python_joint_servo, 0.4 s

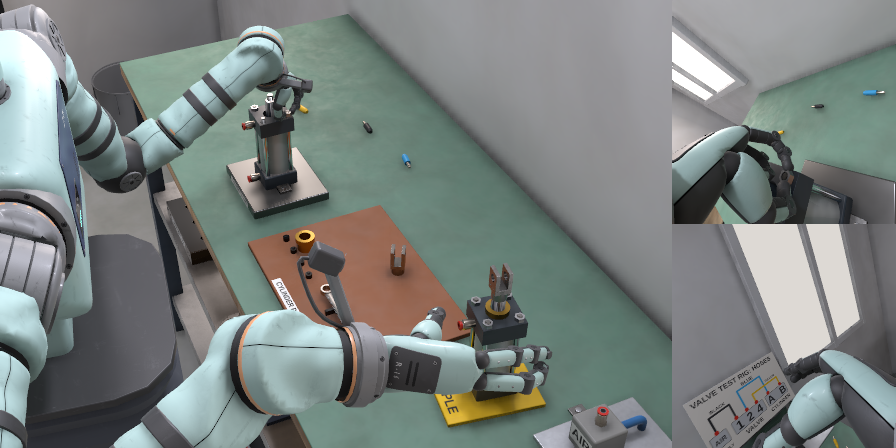R joints -26 77 43 129 70 -52 124, 411 -419 490, 72 57 -39, 63 -77 4, 81, tips 13 -10 103, 18 89 104, 3 90 105. L joints 13 19 21 103 26 -116 81, 412 496 163, 0 0 -100, -42 -91 0, 0, tips 8 -30 90, 21 -46 91, 6 -37 62. Torso joints 426. Base. Camera 161 -938 1066, 18 76 -62, 97 -25 -3
right.servo_j([-0.451, 1.348, 0.745, 2.258, 1.218, -0.906, 2.163])
right.gripper.move(0.081)
right.move_thumb(0.013, -0.010, 0.103)
right.move_index(0.018, 0.089, 0.104)
right.move_middle(0.003, 0.090, 0.105)
left.servo_j([0.222, 0.330, 0.372, 1.791, 0.447, -2.021, 1.410])
left.gripper.move(0.000)
left.move_thumb(0.008, -0.030, 0.090)
left.move_index(0.021, -0.046, 0.091)
left.move_middle(0.006, -0.037, 0.062)
torso.move(0.426)
base.move(0.000, 0.000, 0.000)

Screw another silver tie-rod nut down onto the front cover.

left.servo_j([0.222, 0.331, 0.373, 1.791, 0.448, -2.021, 1.409])
left.gripper.move(0.007)
left.move_thumb(0.007, -0.025, 0.090)
left.move_index(0.023, -0.052, 0.091)
left.move_middle(0.006, -0.037, 0.061)
